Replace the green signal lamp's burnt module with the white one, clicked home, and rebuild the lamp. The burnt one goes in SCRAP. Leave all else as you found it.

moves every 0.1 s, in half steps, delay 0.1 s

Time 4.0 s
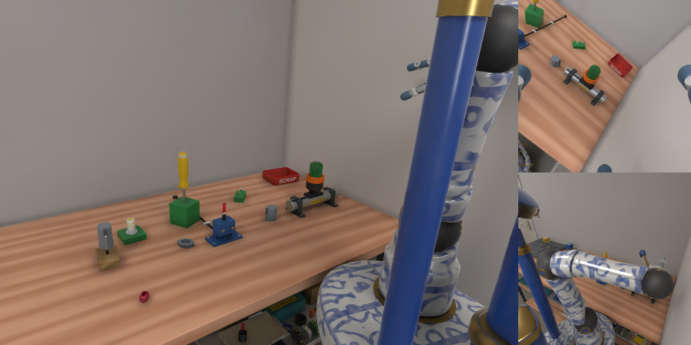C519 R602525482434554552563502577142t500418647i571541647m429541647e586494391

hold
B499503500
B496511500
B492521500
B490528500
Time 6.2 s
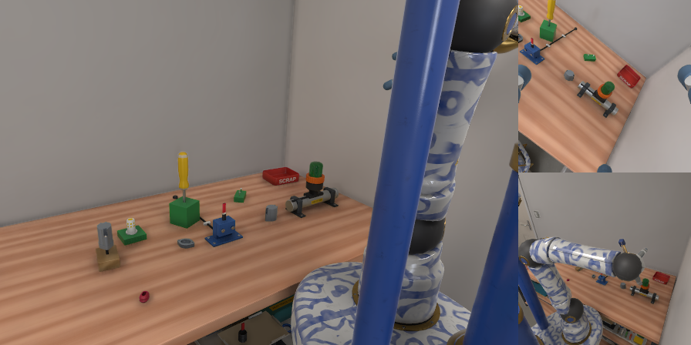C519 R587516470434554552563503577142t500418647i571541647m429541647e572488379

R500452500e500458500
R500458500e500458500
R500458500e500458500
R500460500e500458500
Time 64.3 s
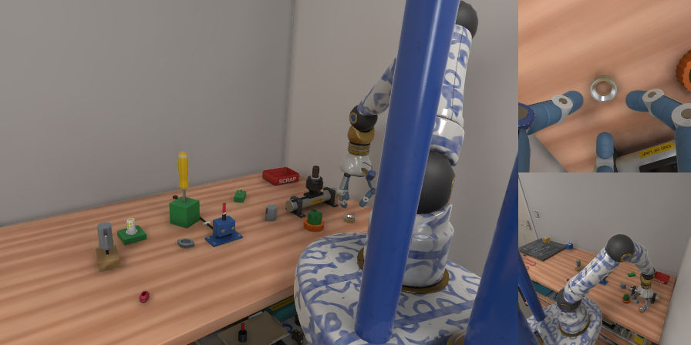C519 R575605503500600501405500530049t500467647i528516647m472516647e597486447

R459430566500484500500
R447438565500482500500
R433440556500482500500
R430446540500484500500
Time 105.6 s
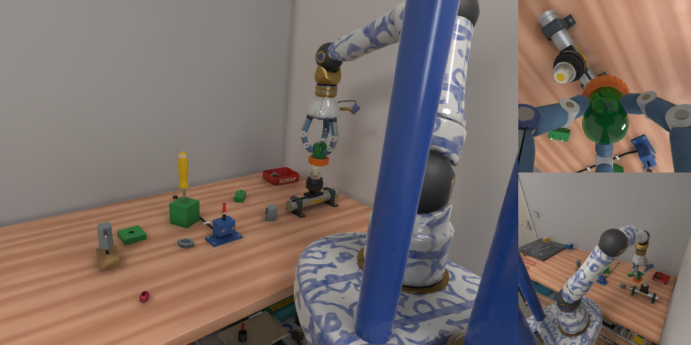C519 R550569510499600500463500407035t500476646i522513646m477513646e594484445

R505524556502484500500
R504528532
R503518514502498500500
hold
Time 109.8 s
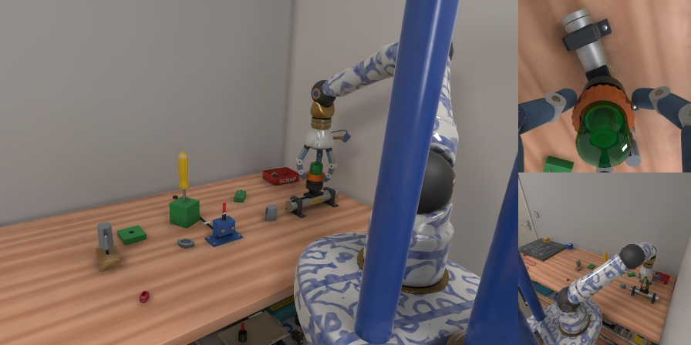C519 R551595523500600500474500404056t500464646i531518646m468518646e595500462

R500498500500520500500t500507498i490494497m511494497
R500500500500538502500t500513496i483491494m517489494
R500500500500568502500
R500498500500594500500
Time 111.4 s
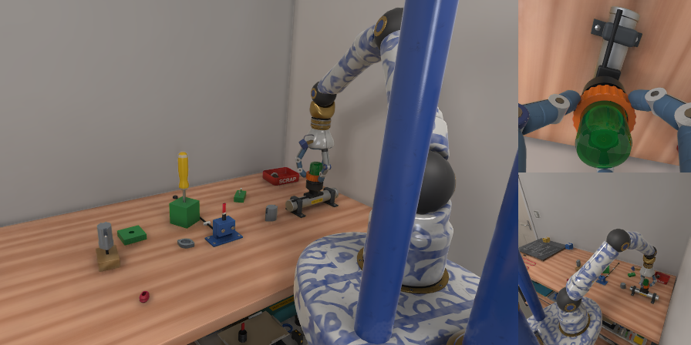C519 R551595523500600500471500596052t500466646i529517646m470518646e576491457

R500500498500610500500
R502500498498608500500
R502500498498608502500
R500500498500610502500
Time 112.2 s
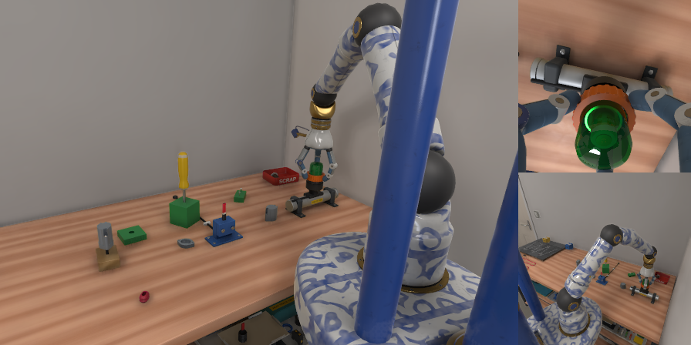C519 R551595523500600500597500525052t500466646i529517646m470517646e564489455

R500502498500610502500
R500502498498610502500
R498502498498610500500
R498502498500604500500
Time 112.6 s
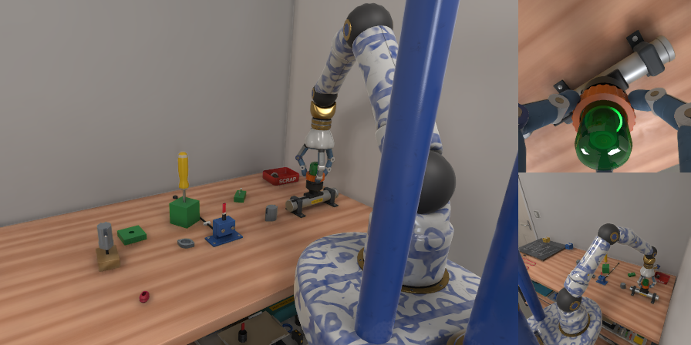C519 R551595523500600500585500447052t500466646i529516646m470517646e558489454

R498502498500584500500
R498502498500562500500
R500502498500534500500
R500502498500512500500
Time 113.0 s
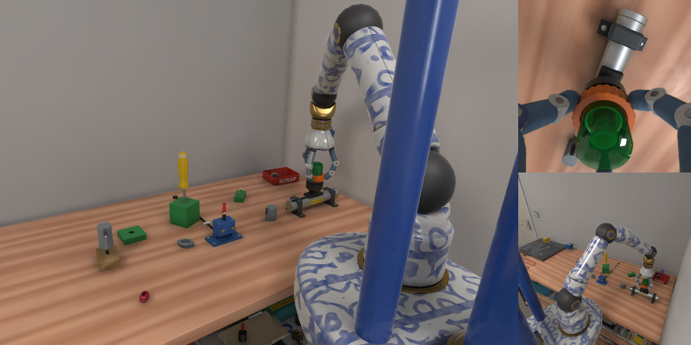C519 R551595523500600500544500410052t500466646i529516646m470517646e553490453

hold
hold
R498502500500496500500t500506499i492497498m508495498
R498502500500494500500t500500501i500500501m501500500
R498502498500494500500t500499500i501500500m499500500
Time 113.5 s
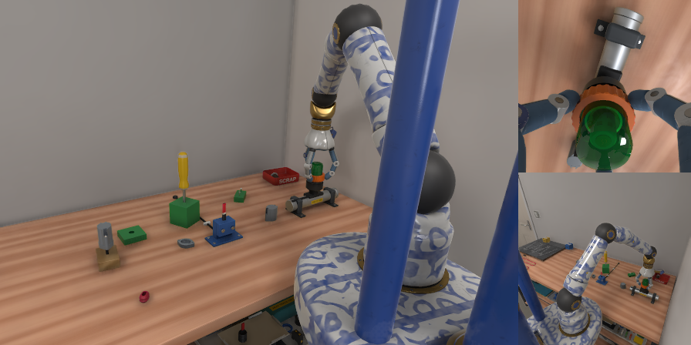C519 R551595523500600500542500409052t500465646i529517646m470517646e553490453

R498502498500494500500t500499500i501500500m499501500
R500502500500494500500t500498499i501501499m498501500
R500500500500490500500t500497500i502501500m498501500
R500500500500478500500t500495500i505503500m496502500
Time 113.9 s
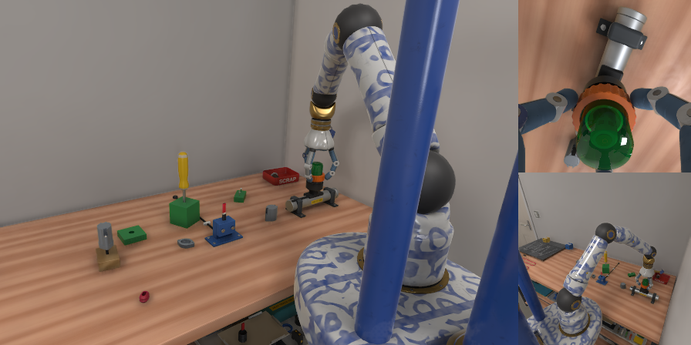C519 R551596523500600500545500411057t500463646i531518646m468518646e553490453

R500500500500462500500t500497500m496502500
R500500500500436500500t500498500m497502500
R500498500500410500500
R502498500500398498500
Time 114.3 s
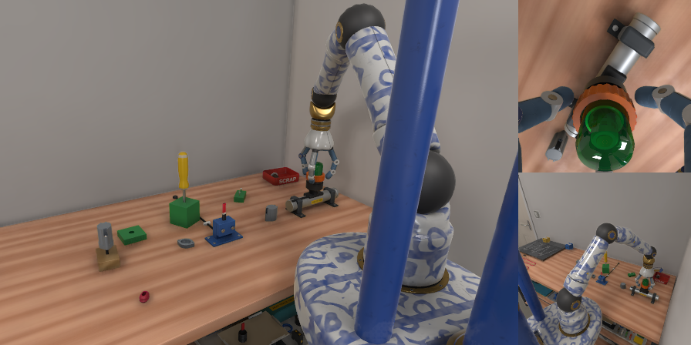C519 R551596523500600500569500428066t500459646i536520646m465520646e555490453

R502498500502396498500e532496506
R500500500502396500500
R500500500500396500500
R500500500500396498500
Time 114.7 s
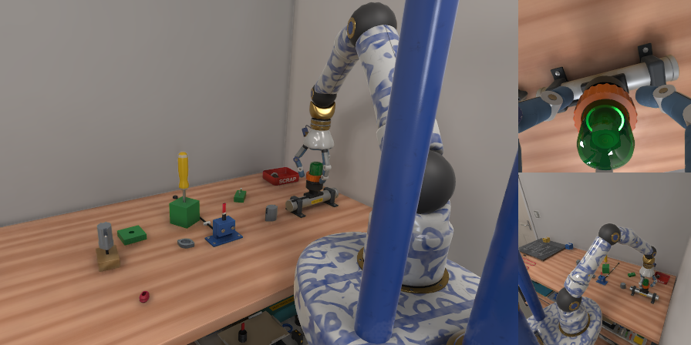C519 R551596523500600500600500495067t500459646i536521646m464520646e561489454

R500498500500396498500
R500498500500396500500
R502500500500396500500
R502500500500396500500
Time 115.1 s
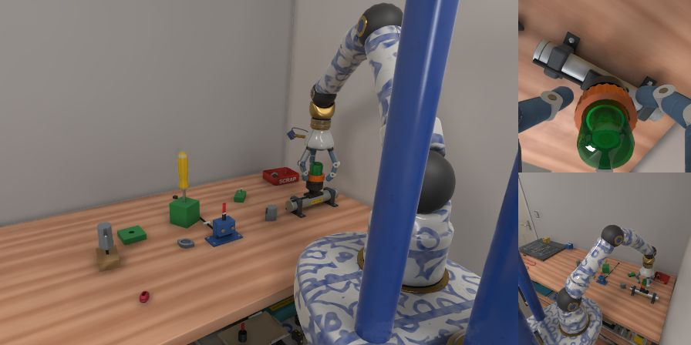C519 R551595523500600500575500566067t500459646i536521646m464520646e566489455

R500500500500398500500
R500500500500398498500e532506506
R500498500502396498500
R500498500500394500500
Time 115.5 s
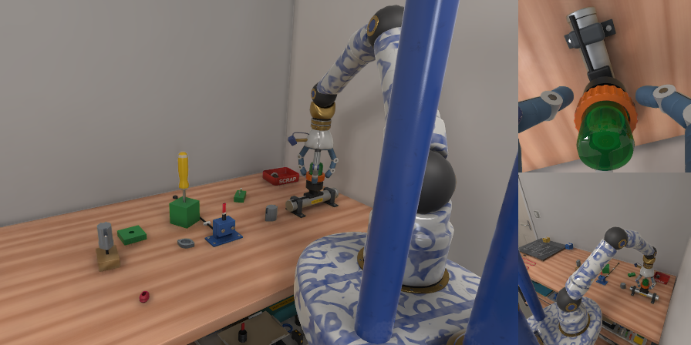C519 R551596523500600500509500600067t500459646i536521646m464520646e572490457

R500500500500394500500
R500500502500396500500
R500500500500396498500
R500498500502396498500
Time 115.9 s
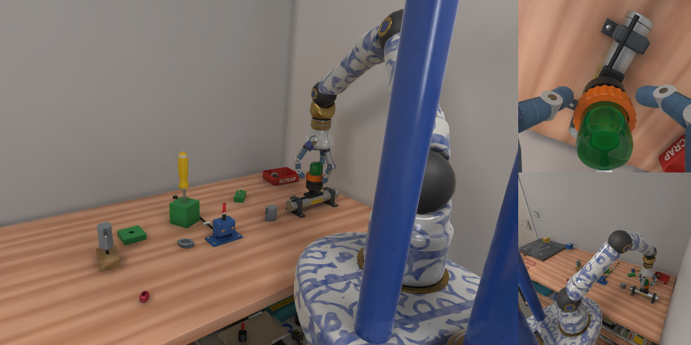C519 R551595523500600500437500577067t500459646i536521646m464520646e579491458

R500500500502396500500
R502500500500396500500
R502500500500396498500e532516508
R500500500500396498500
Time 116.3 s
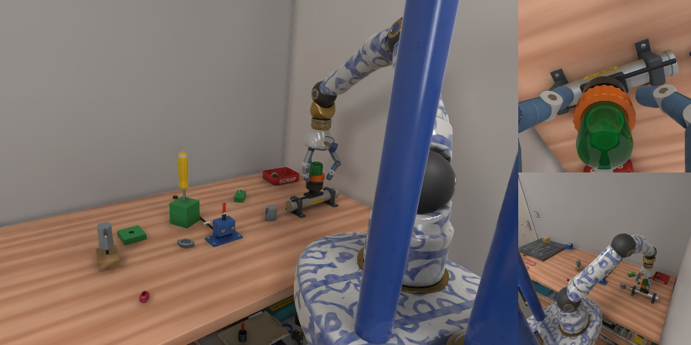C519 R551595523500600500401500511067t500459646i536521646m464520646e584493459

R500500500500396500500
R500500500500396500500
R500498500502396500500
R500500500502398498500
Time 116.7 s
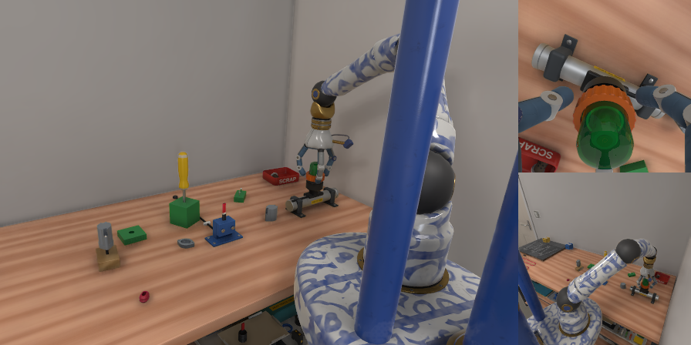C519 R551595523500600500421499439067t500459646i536521646m464520646e590497461

R500500500502400498500
R500500500500416500500e526520507
R502498500500438500500
R500500500500466500500
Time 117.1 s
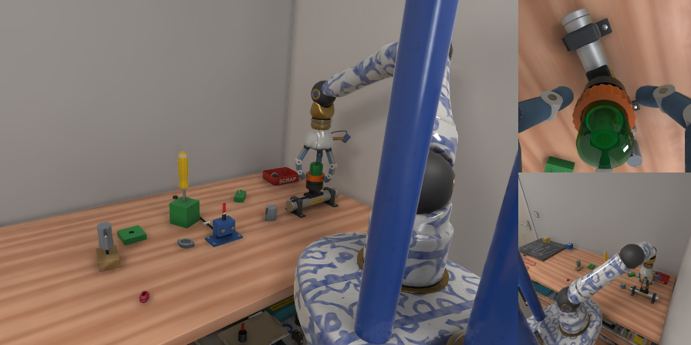C519 R551595523500600500480500402067t500459646i536521646m464520646e596501462

hold
hold
hold
R502498498500502500500t500502500i498499500m502499500
R502498498500504500500t500508500i493496500m507496500
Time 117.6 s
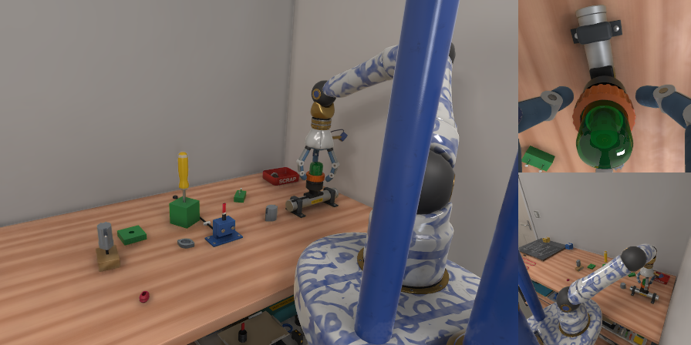C519 R551595523500600500495500400067t500459646i536521646m464520646e597502463

R500500500500506500500t500501500i499499500m501500500
R500500500500510500500t500505499i492496499m507496499
R500500500500520500500t500510497i487493496m513493496
R500498500500536500500t500515496i481490494m518489494
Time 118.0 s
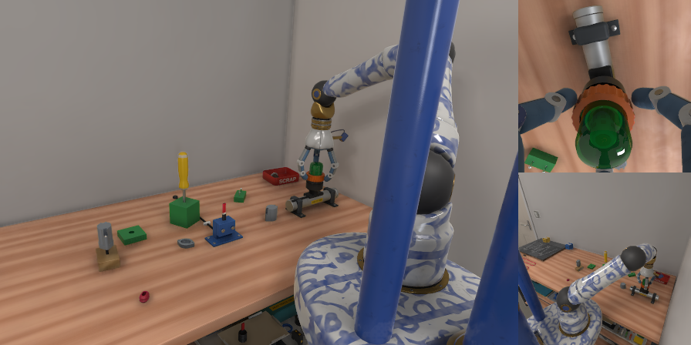C519 R551595523500600500490500401058t500463646i532518646m468518646e596501463

R500498500500566500500i485491495
R500500500500592500500
R500500500500602500500
R502500500500604502500e480484493
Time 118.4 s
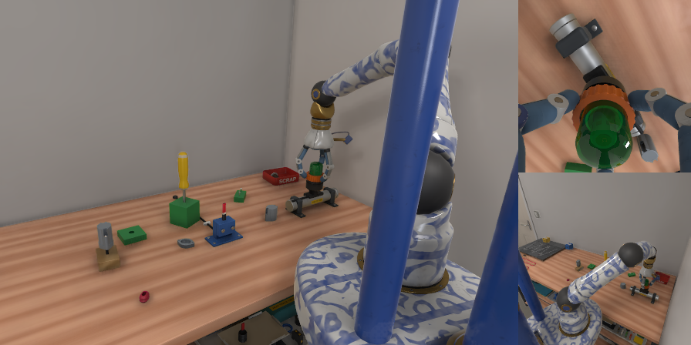C519 R551595523500600500448500415052t500465646i529516646m471518646e593499462

R502500500500606502500i485492495
R502500500500606502500
R502500500498606500500
R502500500498604502500
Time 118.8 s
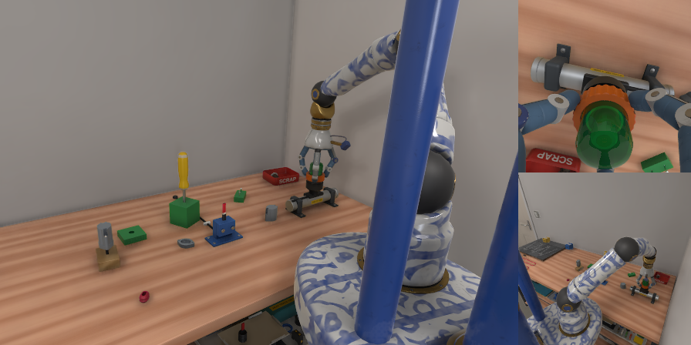C519 R551595523500600501403500476052t500465646i529517646m471518646e587495460

R502500500500604502500
R502500498500606500500
R500500498500606500500m515488494
R502500498500606502500e478492495
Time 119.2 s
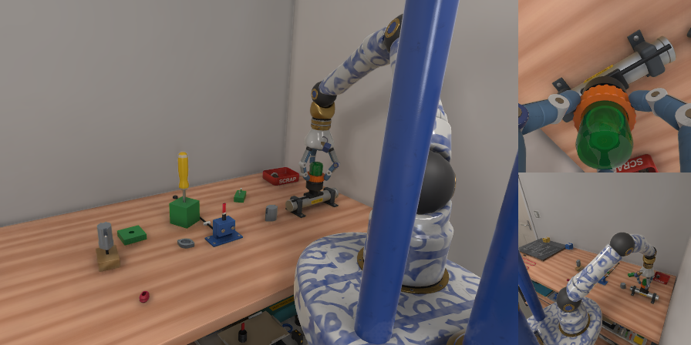C519 R551596523500600500413500550052t500466645i529517646m471518646e581492458

R502500498500606502500
R502500500498604502500
R502500498498604502500
R502500498500604500500
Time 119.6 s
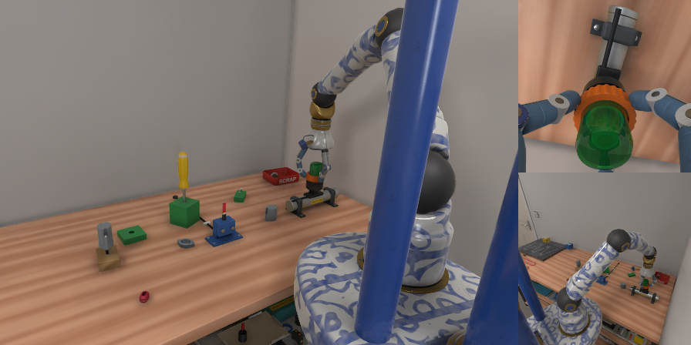C519 R551596523500600500473500596052t500466645i529517646m471518646e575491457

R502500498500604500500i484490494m514487494
R502500498500604502500
R502502498500604502500
R500502498500604500500
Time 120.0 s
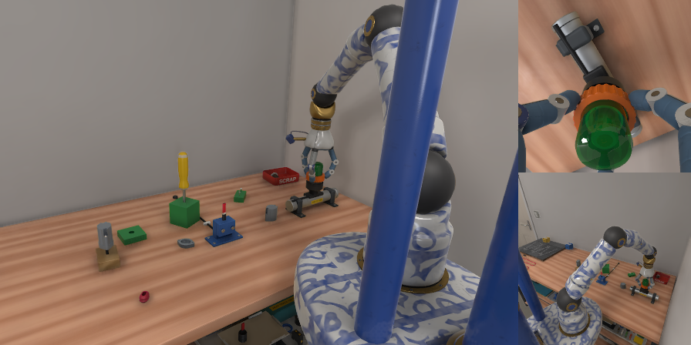C519 R551596523500600500548500588052t500466646i530517646m471518645e569489456

R500502498498606500500e478500495
R500502498498604502500
R500502498500606502500
R500502498500604500500
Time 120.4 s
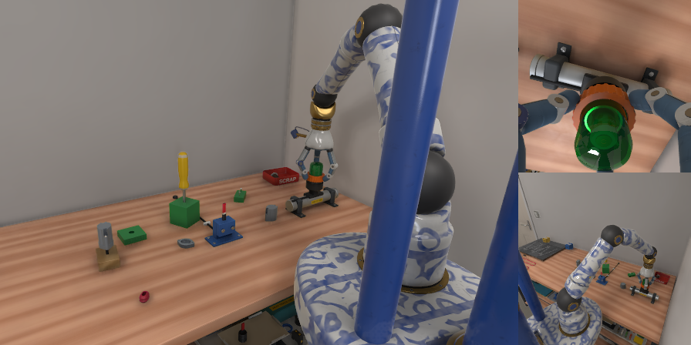C519 R551596523500600500596500530052t500465646i530516646m471517645e564489455

R500502498500604500500
R500502498500604500500i484492494m513489495
R500502498498606502500
R500502498498600502500
